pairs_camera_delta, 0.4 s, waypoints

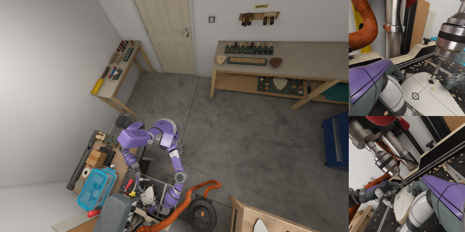R -278 693 1233, 90 43 -8, -44 87 -22, 96, tips 15 -12 123, 22 105 124, 4 107 125, -13 107 121. L -224 822 1195, -32 -10 94, 67 -73 15, 52, tips 13 0 125, 14 -91 126, 6 -43 67, -10 -41 60. Base. Camera 1553, -21 -37 -90

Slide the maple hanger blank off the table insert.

R: position x=+24 y=-17 z=+0 rotation rx=-1.6 ry=-1.5 rz=-4.3 thumb thumb_x=+0 thumb_y=+0 thumb_z=+0 middle middle_x=+0 middle_y=+0 middle_z=+0 ring ring_x=+1 ring_y=-1 ring_z=+1 | L: position x=+34 y=-25 z=+1 rotation rx=-1.5 ry=-2.5 rz=-6.3 grip=-16 thumb thumb_x=+3 thumb_y=-5 thumb_z=+1 index index_x=+1 index_y=+7 index_z=+0 middle middle_x=+0 middle_y=+0 middle_z=+0 ring ring_x=+0 ring_y=-1 ring_z=-1 | base forward=+0 left=+0 turn_left=+0.0
